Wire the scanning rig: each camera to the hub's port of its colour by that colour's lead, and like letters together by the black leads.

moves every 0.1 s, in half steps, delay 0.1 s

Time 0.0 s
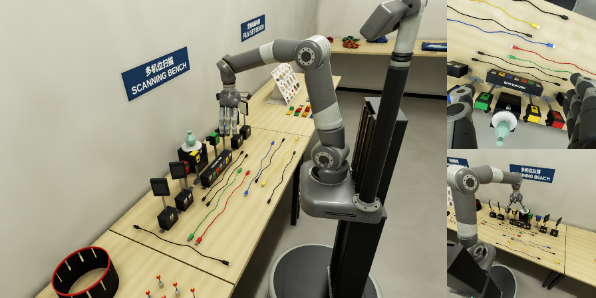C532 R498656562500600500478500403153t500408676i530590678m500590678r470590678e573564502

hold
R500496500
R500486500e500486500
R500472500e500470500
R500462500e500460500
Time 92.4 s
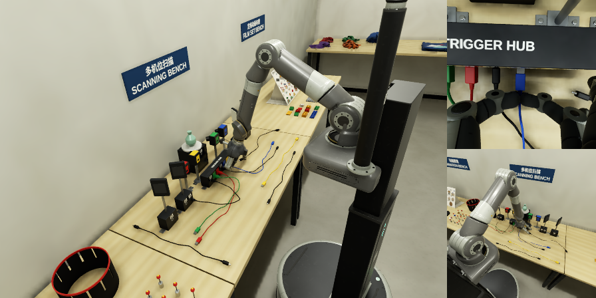C532 R493731575476596513548500588000t500486658i530612667m500508660r470612667e543573546

R493500504t500505498m500493496
R485500511499508501500m500492496r500499501
R480500516499514501500t500506497i500499501m500491495r500501499
R472498520499510501500m500490495
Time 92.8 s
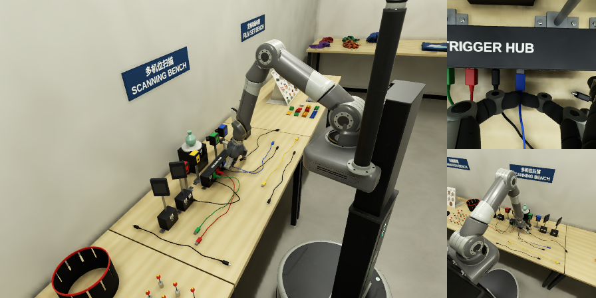C532 R493731576476596513550501587000t500486658i530612667m500507660r470613667e543574546

R468496522t500507496i500498501m500489494r500499500
R475498518
Rt500506497i500498501m500491496r500496502
hold
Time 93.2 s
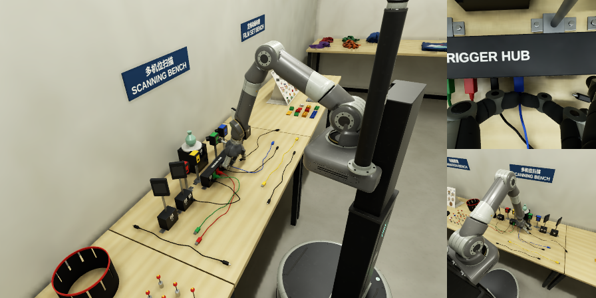C532 R491731577476596512553503585000t500485658i530610668m500507659r470612667e542575546

Rt500507496m500490495
R480498516
R488498511t500505497i500504498m500494497r500504498
R498498507t500501499i500511493m500501499r500509494
R500498506t500494500i500513490m500511501r500514490
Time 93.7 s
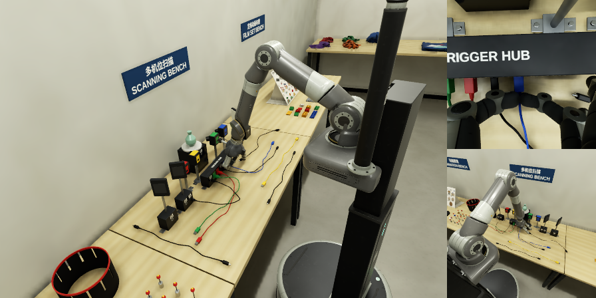C532 R491731577476596512553502585000t500485658i530612667m500507659r470612667e542575546

Rt500493500i500510491m500513501r500511491
R498500507t500493500
Rt500495500m500504500
Rt500496500i500502499
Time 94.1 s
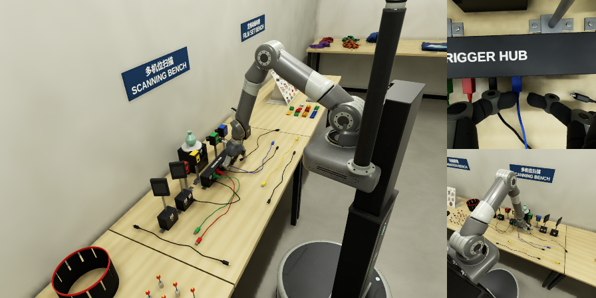C532 R492731578476596513553502585016t500480657i530623657m500519660r470621660e542574546

R497494500t500496501r500503497
R509476495500494500500r500503497
R523460487500482497500r500503497
R543462476499466496500t500501500r500503497
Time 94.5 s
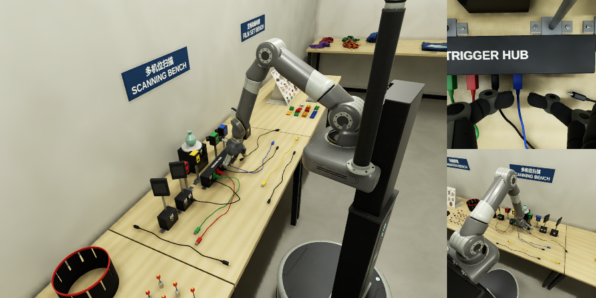C532 R493727577476596512550502587020t500476658i530625657m500519660r470619662e544572546

R554472466499452493500t500502500r500506495
R556484467499446493500t500503500
R552492465499446493500r500505496
R551496466499446493500r500503497
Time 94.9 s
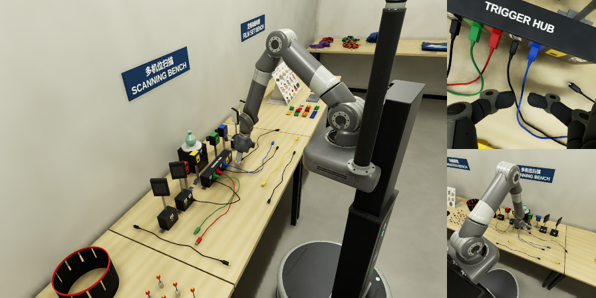C532 R504722570477597504515500599018t500478658i530625657m500519660r470623659e554564550

R549498468500446492500
R546498468502446493500
R544498468502446493500
R546498468503446492500
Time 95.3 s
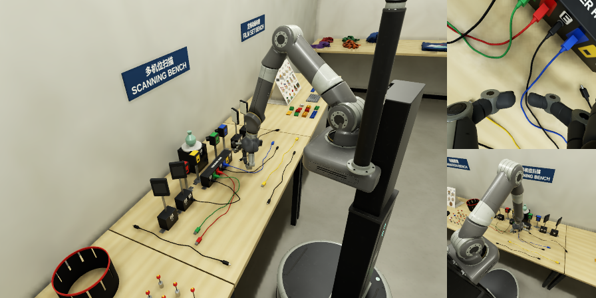C532 R515721562482598497473498596017t500479658i530625657m500519660r470624657e561561553

R548498466504446493500
R551498464503448494500
R554498464503448494500
R555500462504452496500
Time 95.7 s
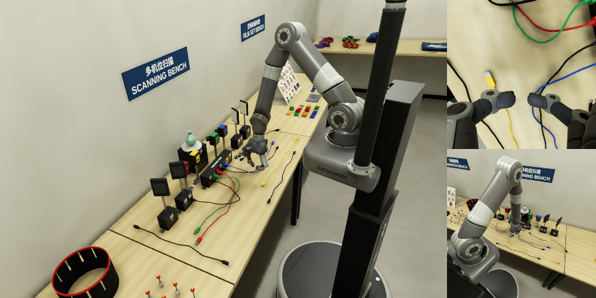C532 R526720554489599494436498577017t500479658i530625657m500519660r470625657e564558552

R552502462504458496500
R539510472503474497500
R526516484501490499500
R513512493
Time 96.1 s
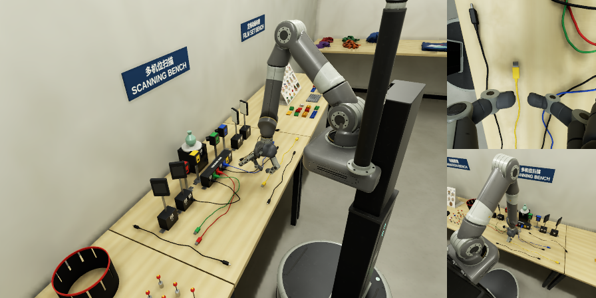C532 R536722547492600494418497557017t500479658i530625657m500519660r470625657e563556548

hold
hold
R500500500
R500504500
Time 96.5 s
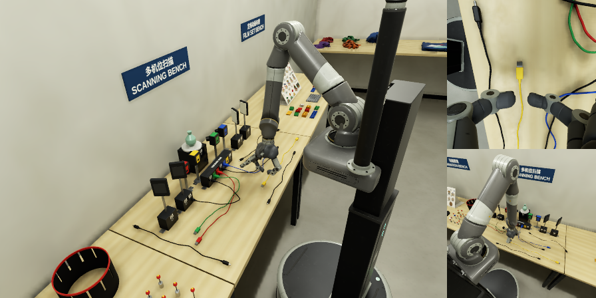C532 R538723547493600495418497557017t500479658i530625657m500519660r470625657e561557548

R499520499500498500500
R499536499500496500500
R499546499500494500500
R497546497500492500500
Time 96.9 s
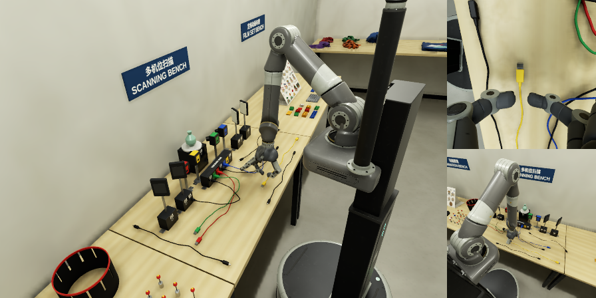C532 R537729546493600494416497555017t500479658i530625657m500519660r470625657e558561549

R499538499
R500530500500498500500
R500522500
R501516499t500504500m500496500
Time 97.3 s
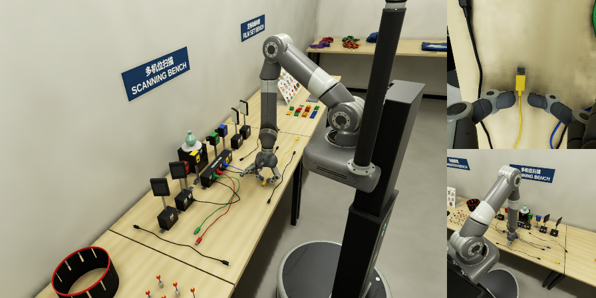C532 R537737546493600494415498552017t500479658i530625657m500519660r470625657e551569552

R501510499m500495500
Rt500504500
Rt500503500m500495500
Rt500503500m500495500
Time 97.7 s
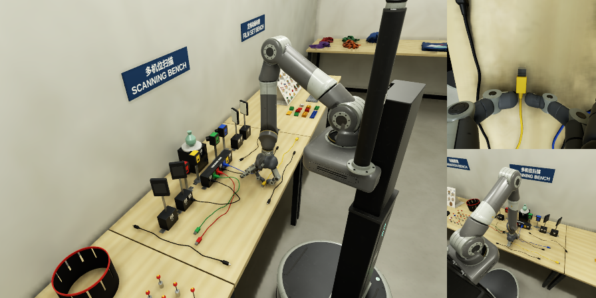C532 R537738546493600494415497552009t500482657i530625657m500515660r470626655e550571552

Rm500495500
Rt500503500m500495500
Rt500503500m500495500
Rt500499501m500499500
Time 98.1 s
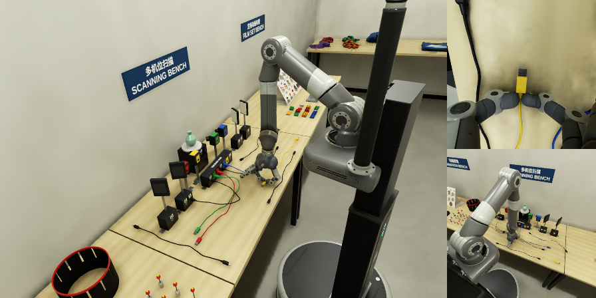C532 R537738546493600494415497552001t500485657i530625657m500509660r470626656e550571552

R500502500t500502499i500498502m500495497r500496504
R500500500t500503499i500497503r500494505
R500494500i500496503r500494505
R500484500500502500500
R499462501499510499500i500498502r500494505
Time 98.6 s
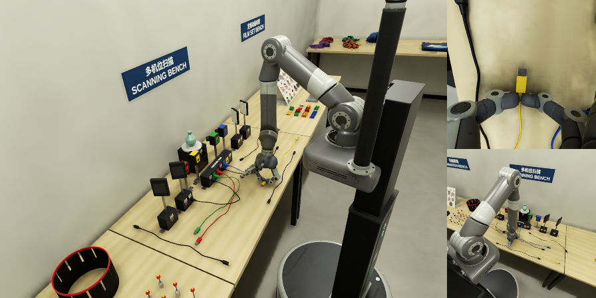C532 R537738546493600494415497552000t500485658i530622660m500508660r470623659e550570551

R494442505499520499500i500496503
R484442518499538501500m500495498
R473456530499554501500i500498501
R460480542497560500500i500499501
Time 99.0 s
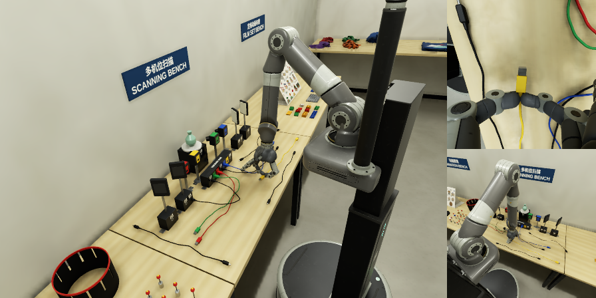C532 R535727548492600495425497566000t500486658i530617663m500508660r470617663e558561549

R456500549497560500500
R456508549497558503500
R459508547500558503500
R460508548500558503500
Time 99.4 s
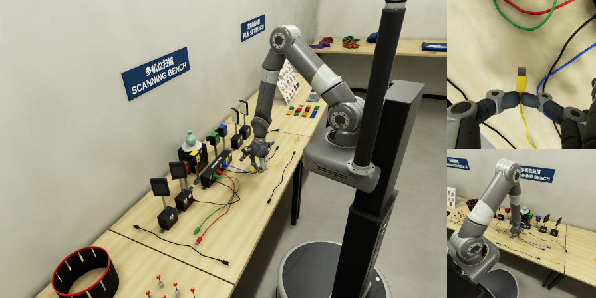C532 R526725558489599497463499593000t500485658i530616664m500508660r470617664e559561551

R457508548500558503500
R456510549500558503500
R452510551500558503500
R449510551501554501500e464526487
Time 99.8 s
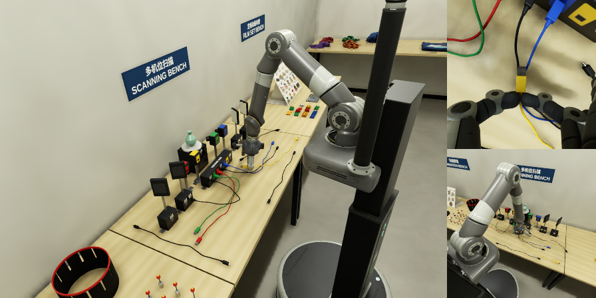C532 R517727569488599502508499600000t500485658i530616664m500508660r470617664e553566550

R447512549503548503500
R456512538503532503500
R468508524501514501500
R481504512
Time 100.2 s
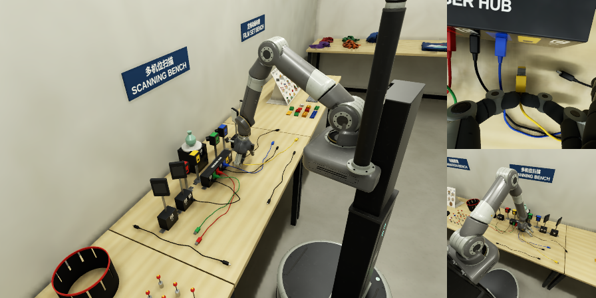C532 R506730580488599506543500591000t500485658i530616664m500508660r470617664e546572548

hold
hold
hold
hold
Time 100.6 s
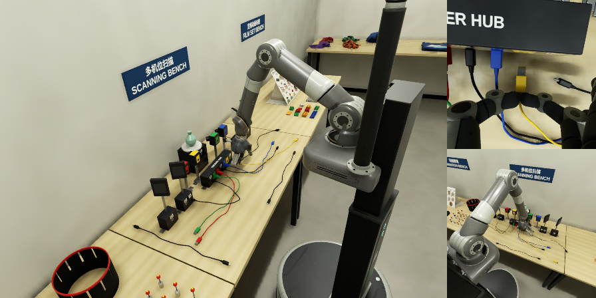C532 R503731581488599507544499590000t500485658i530616664m500508660r470617664e544573548

hold
R490500507503498497500
R481500512506496497500
R480500511
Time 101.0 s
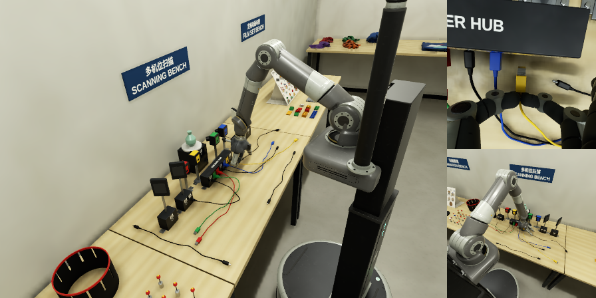C532 R502731582488599508543498590000t500485658i530616664m500508660r470617664e543574547

R484498509501500499500
R488498508
R487500507
R488500505
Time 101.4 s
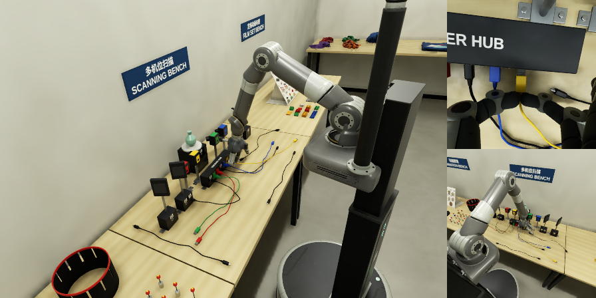C532 R498730584489599509542496591000t500485658i530616664m500508660r470617664e541575545

R488500505
hold
R494500503
hold
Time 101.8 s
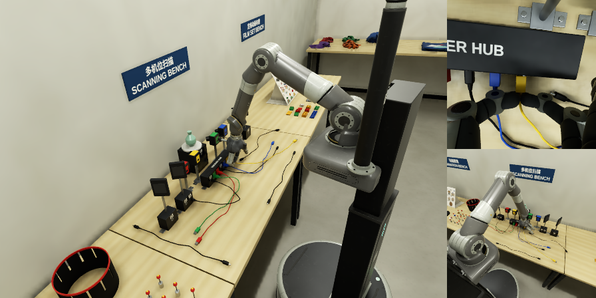C532 R497731585489599509542496591000t500486658i530616664m500508660r470617664e540576545

hold
R482498498501492504500
R469498496501486510500
R466498502501490507500
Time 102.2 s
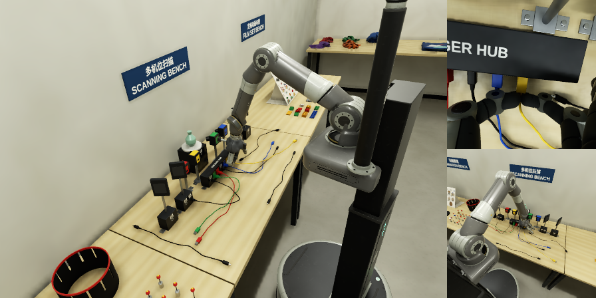C532 R496730584487599509538497592000t500486657i530616664m500509660r470617664e540576545

R464500509t500503499m500493496r500499501
Rt500503499i500499500m500491496r500498501
R467498506
Rt500503499i500497502m500490495r500497502
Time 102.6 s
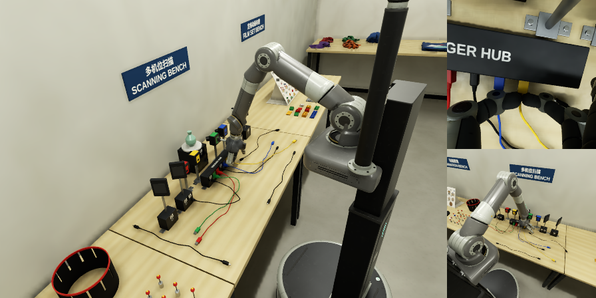C532 R495730585485599508537498593000t500487657i530615665m500510661r470615665e542577547

R467498506t500504498i500497502m500489494r500497502
R469498505501498501500
R480498499t500502499i500502499m500492496r500502499
R490498493t500498500i500508494m500499498r500508494
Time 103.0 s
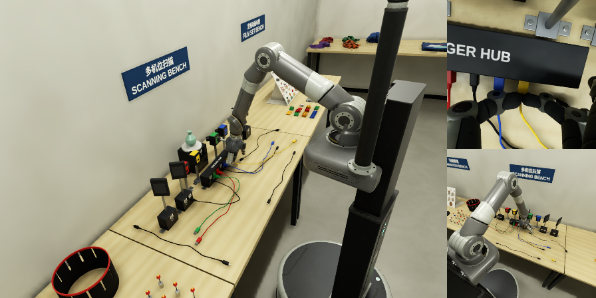C532 R495730585485599508537498593000t500488657i530612666m500510661r470612667e542577548

R492498491t500491501i500511491m500508499r500511491
Rt500490502i500509493m500509499r500509492
R493500498t500493501m500507499
R496500504t500495501m500505499
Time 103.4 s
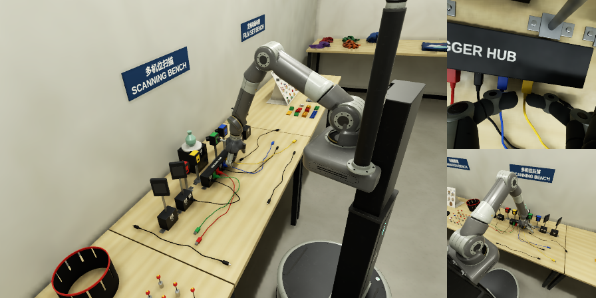C532 R494730583485598508536498593013t500482657i530624657m500518660r470623658e542576547

Rt500496501m500504500
R497498503500498500500
R506480503501488499500t500497502
R517462506500476497500m500501502
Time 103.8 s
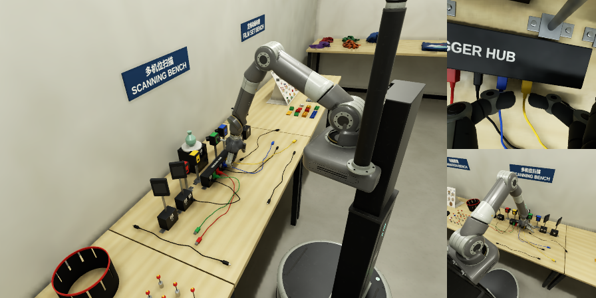C532 R494729584485599508535498594020t500478657i530625657m500521659r470624657e542576548

R526464514500460494500t500500501m500498501
R530476524500448492500t500501500
R526486531500444492500
R524492532500444492500m500499500
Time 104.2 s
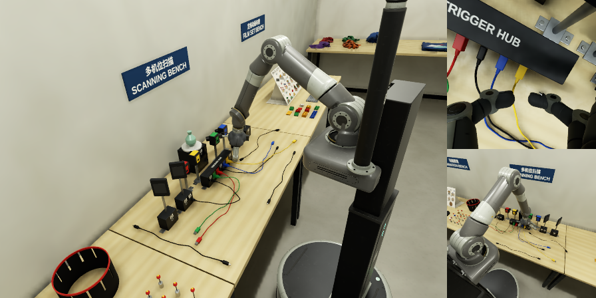C532 R500722588487599504502496600019t500478658i530625657m500520660r470624657e549571551

R523494531503444492500m500499500
R519494529503444492500t500501500
R519496532504444493500
R521498535504444493500
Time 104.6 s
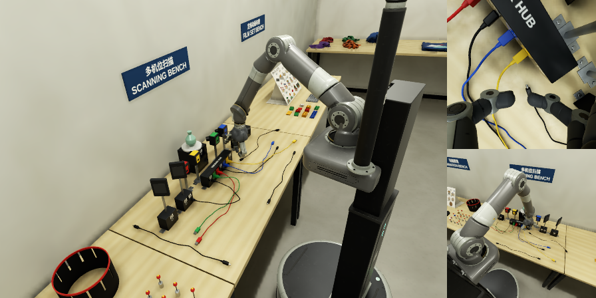C532 R505721594492600502458495591018t500478658i530625657m500519660r470624657e555572558

R523498539506444495500
R523502539507448496500
R521508535504466496500
R516512529501484499500
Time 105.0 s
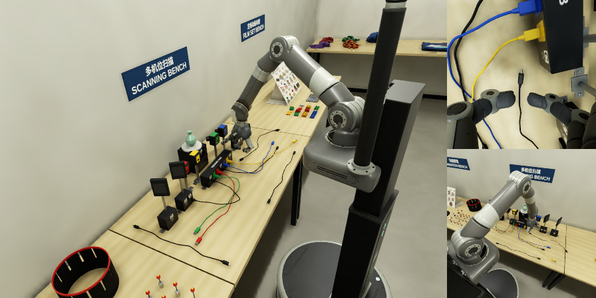C532 R510721603495600504425494566017t500479658i530625657m500519660r470624657e560573563

R509510516
hold
hold
R499518499
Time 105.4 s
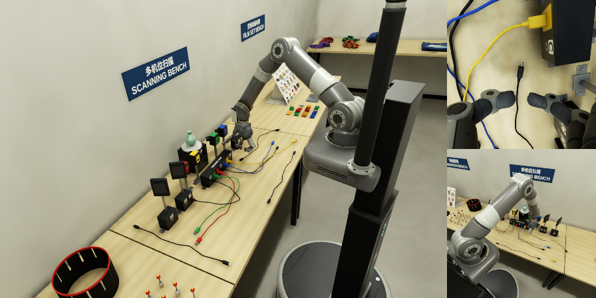C532 R512723606495600504423494563017t500479658i530625657m500519660r470624657e562575566

R500538500
R501548499
R501546499
R500538497
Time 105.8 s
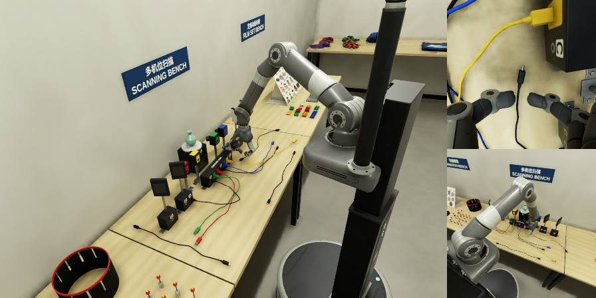C532 R512731606495600504423494563017t500479658i530625657m500519660r470624657e560580568

R499528499
R500520500
R501518499t500504500m500496500
R500510500t500505500m500495500
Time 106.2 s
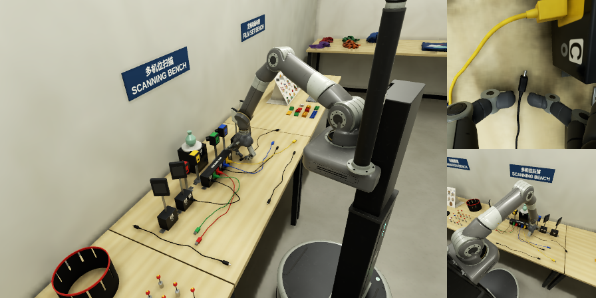C532 R512737605495600504423494563017t500479658i530625657m500519660r470624657e558585569

Rt500504500m500495500
Rt500504500m500495500
Rt500503500m500495500
Rt500503500m500495500
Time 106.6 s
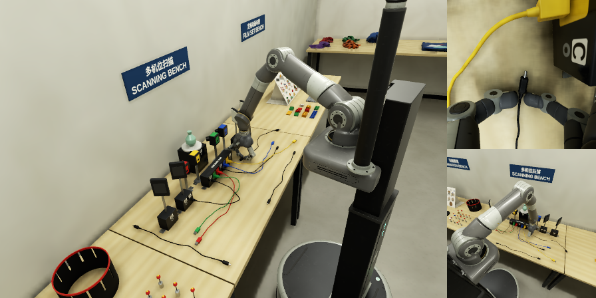C532 R512738605495600504423494563006t500484658i530625657m500513660r470624657e557586569

Rt500504500m500495500
Rt500504500
Rt500502499m500495497r500499501
Rt500503498i500498502m500494496r500498502
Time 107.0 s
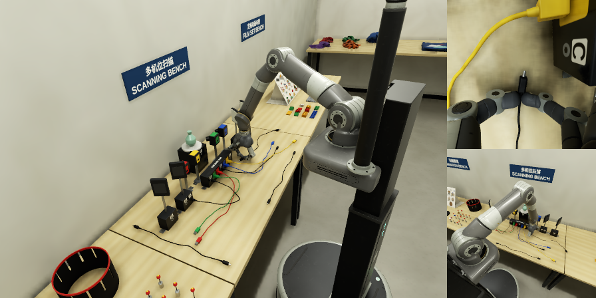C532 R512738606495600504423494563000t500486658i530625657m500510661r470624657e557586569

Ri500497503r500497503
R500494500i500497503m500494497r500497503
R500482500i500497502r500496504
R502462493r500495504
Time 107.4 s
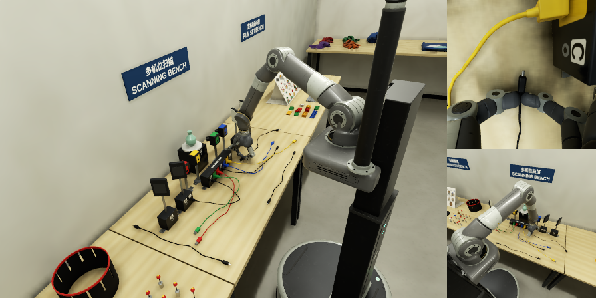C532 R512737605495600504423494563000t500486658i530622660m500509660r470622660e557586569

R503446486500502500500
R505446476499520499500
R507456469496538498500
R507472469494550497500
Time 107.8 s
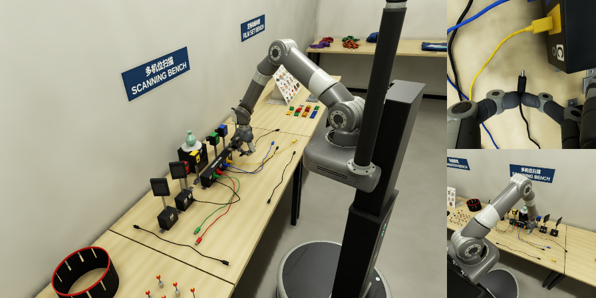C532 R513726601496600504430494571000t500486658i530615665m500509660r470617663e559577565

R507484472493554498500e492482480
R508492473494556500500e493488484
R507496475494556500500
R505500473494556500500
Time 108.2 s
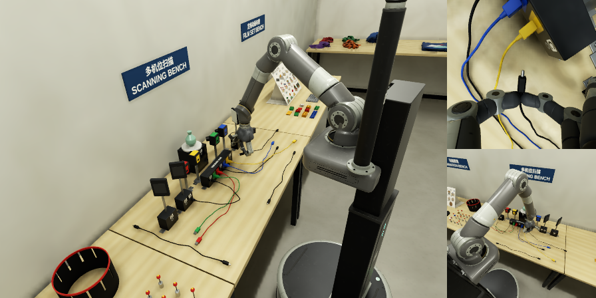C532 R514723595497600501466498594000t500486658i530615665m500509660r470617663e557571560

R507506475494556500500
R508510476494556503500
R505514476496556504500
R502520479497556503500
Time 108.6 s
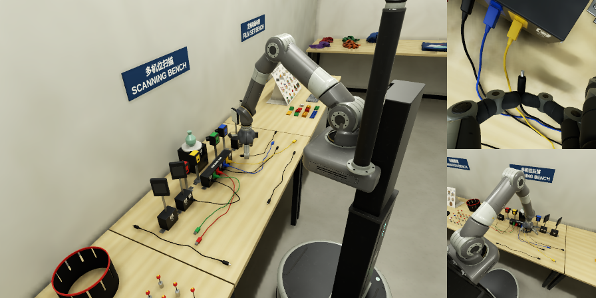C532 R516725589496600498510502599000t500486658i530615665m500509660r470617663e555570556

R495526483497552503500
R482524492497536503500
R479518504499518501500
R484510504499506501500
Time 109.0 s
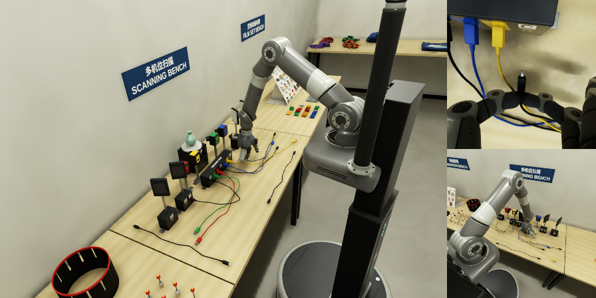C532 R513730587493600498542505591000t500486658i530615665m500509660r470617663e551573555

hold
hold
hold
R481500509500502497500
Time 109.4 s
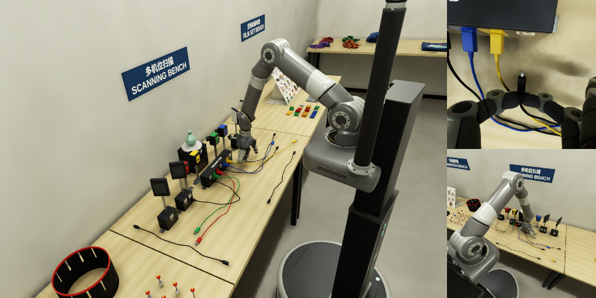C532 R512731587493600497543506590000t500486658i530615665m500509660r470617663e550575555

R464500520500502494500
R461500520497500494500
R470500515499500496500
R478498512
